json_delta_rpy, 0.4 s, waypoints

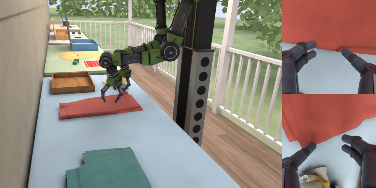R 344 -175 50, 31 0 -95, 95 -2 31, 53, tips 0 -36 145, 12 34 147, -12 34 146. L 471 97 80, 21 0 -98, -98 0 -21, 52, tips 0 35 145, 12 -34 146, -12 -34 146. Base. Camera 764 1399 598, -33 -88 -34, -94 33 4

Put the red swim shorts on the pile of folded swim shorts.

{"right": {"position": {"x": 17.3, "y": -6.1, "z": 21.7}, "rotation": {"roll": -0.2, "pitch": 1.0, "yaw": 0.0}, "thumb": {"thumb_x": 0.0, "thumb_y": -0.3, "thumb_z": 0.0}, "index": {"index_x": 0.0, "index_y": 0.4, "index_z": 0.0}, "middle": {"middle_x": 0.0, "middle_y": 0.1, "middle_z": 0.1}}, "left": {"position": {"x": 0.2, "y": 0.2, "z": -0.1}, "grip": 0.42, "thumb": {"thumb_x": 0.0, "thumb_y": -0.2, "thumb_z": 0.0}, "index": {"index_x": 0.0, "index_y": 0.1, "index_z": 0.1}, "middle": {"middle_x": 0.0, "middle_y": 0.1, "middle_z": 0.0}}}
